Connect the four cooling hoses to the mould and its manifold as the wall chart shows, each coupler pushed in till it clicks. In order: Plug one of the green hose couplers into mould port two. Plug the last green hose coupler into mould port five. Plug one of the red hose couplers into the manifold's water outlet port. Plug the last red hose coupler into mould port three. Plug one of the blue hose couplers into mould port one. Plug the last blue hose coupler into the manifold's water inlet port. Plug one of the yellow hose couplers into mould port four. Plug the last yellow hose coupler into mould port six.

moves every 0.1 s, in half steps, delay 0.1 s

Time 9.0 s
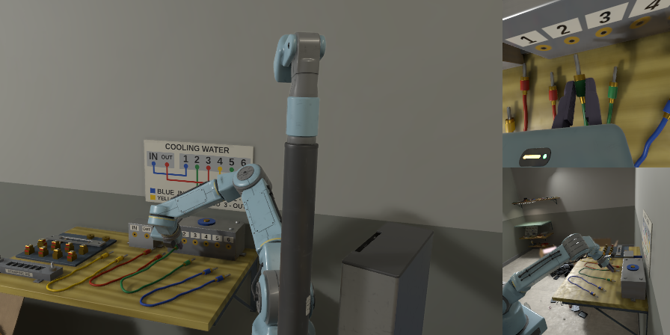C511 R440648603517577562596500474015e504574554

R501502520500498500500
R502500518
R505500518
R505500518
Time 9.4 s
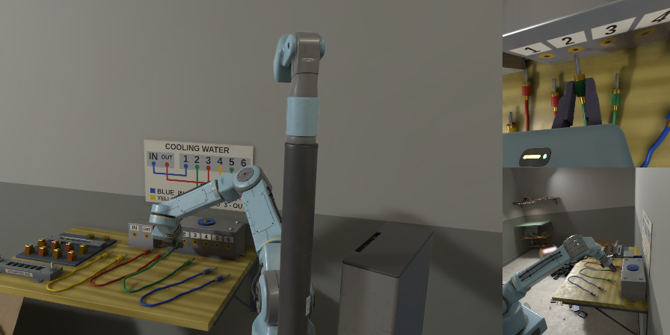C511 R441648607516577562597500474015e504576555

R506500520
R506500523
R503500517
hold
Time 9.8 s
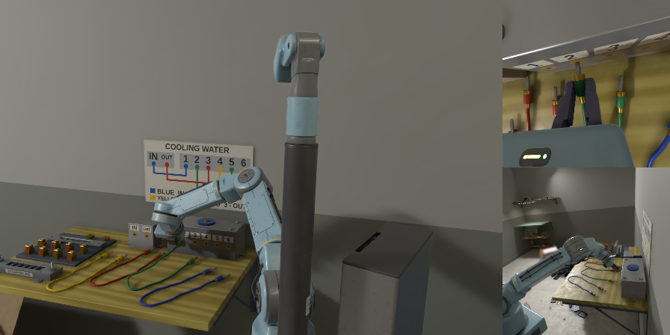C511 R442648611516577562597500474015e505577556

hold
hold
R504500512
R509502523
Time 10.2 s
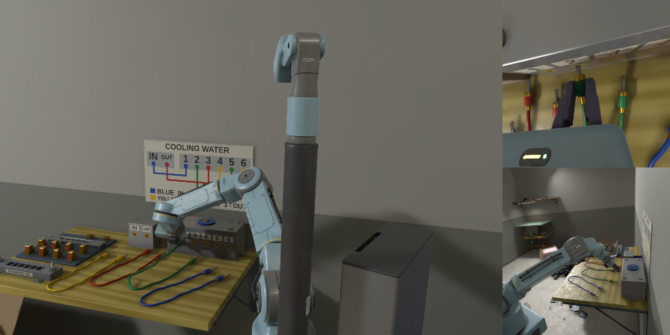C511 R442648612516577562597500474015e505577556

R513502528
R513504528
R511504524
R510504521
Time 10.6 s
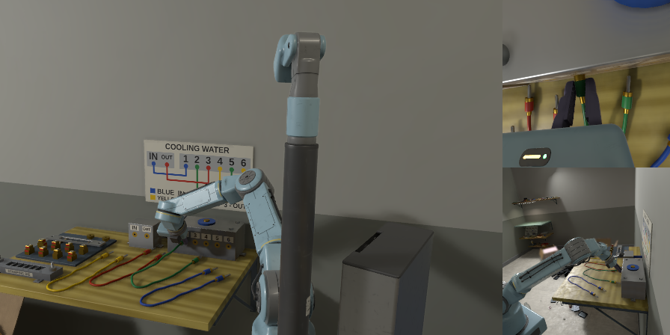C511 R443648615516577562597500475015e506578556

R509504523
R508504520
R503502509
R497500501
R498500499
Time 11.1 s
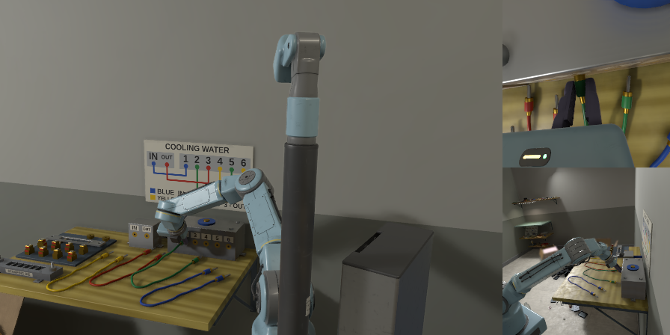C511 R443648615516577561597500475015e506578556

hold
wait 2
R498500499
R497500498
hold
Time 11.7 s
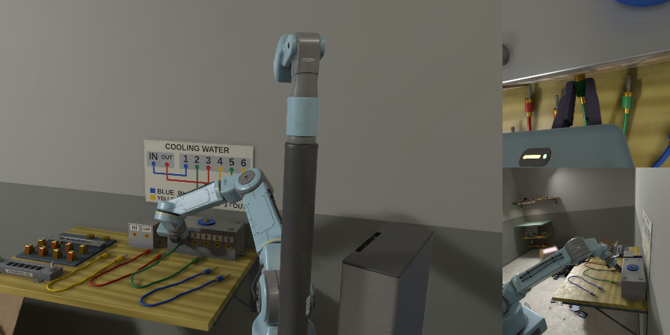C511 R443648615516577562597500474015e505578556

hold
R497500498500500500511
hold
hold
hold
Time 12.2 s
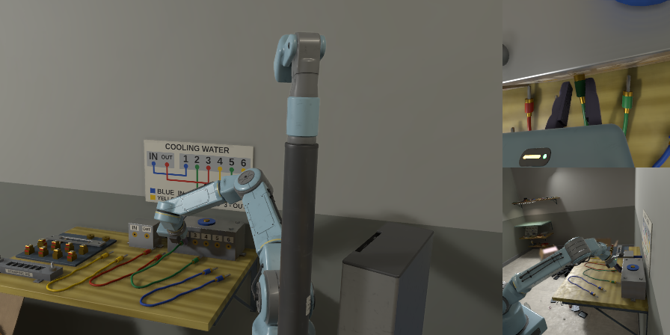C511 R443648615517577562597500474026e505578556

hold
hold
R494486491
R495474482
R502470468500502500500
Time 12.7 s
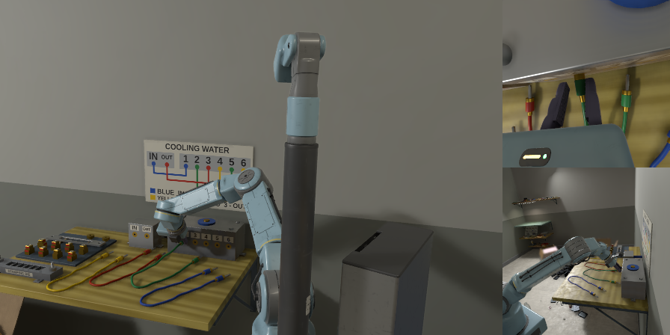C511 R443646614517577562597500474026e505577556

R514478454500508500500
R535502437500518500500e517476492
R548524424500526500500
R545530432500522500500
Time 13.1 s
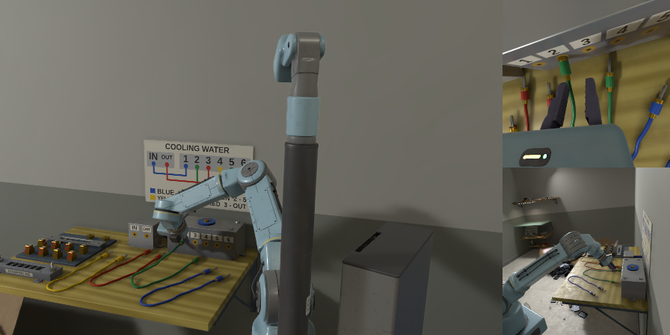C511 R448644602523577560594500465026e507571553

R534526448500514500500
R523518469498508499500
R510508488498504499500
R502502497
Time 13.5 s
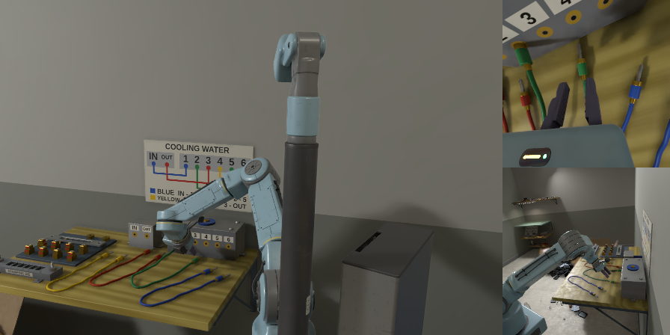C511 R454649593528577558590500456026e510569553

hold
hold
hold
R506510513
R514520526
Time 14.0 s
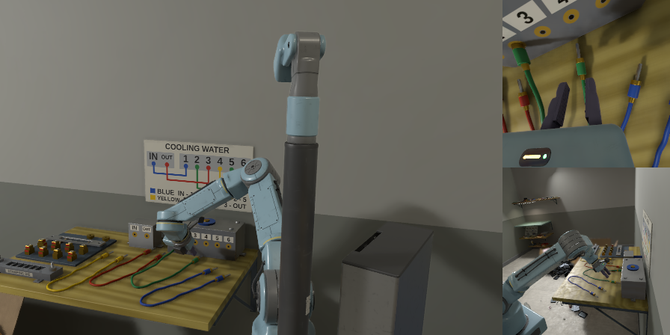C511 R454649593528577558590500456026e510569553

R518530531
R514536526
R508534517
R504526508
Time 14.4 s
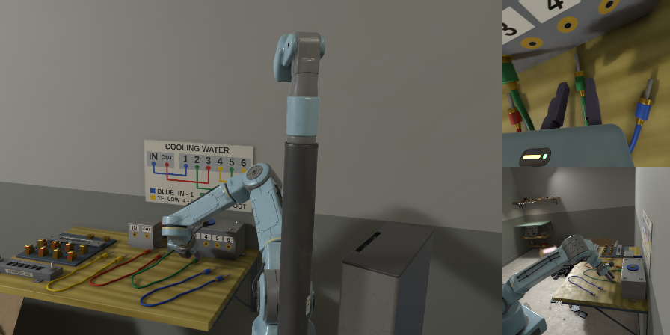C511 R458656599528577557590500456026e512574555

R502512501
hold
R500500500
R500500500500502500474
